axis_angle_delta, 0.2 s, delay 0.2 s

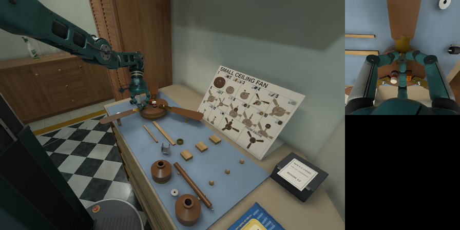R 299 403 88, 0 0 -100, -3 100 0, 19, tips 0 -18 152, 15 9 152, -15 9 151. Base. Camera 441 -378 566, 3 81 -58, 100 -6 -2

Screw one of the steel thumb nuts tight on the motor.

position: 0.0 0.0 0.2; rotation: 0.00 0.00 1.00 14.0; gripper: 2.5; thumb: 0.0 -0.3 0.0; index: 0.4 0.2 0.0; middle: -0.3 0.1 0.0
base: 0.0 0.0 0.0
